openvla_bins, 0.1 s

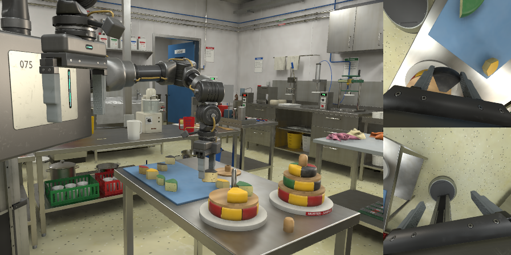R -193 -28 525, -2 99 15, -29 14 -95, 110. L 53 160 1087, -1 99 16, 54 -13 83, 60. Base. Camera 439, 2 -99 -15

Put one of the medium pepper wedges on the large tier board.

128 128 128 128 128 128 255 134 135 116 127 125 127 135 128 128 128
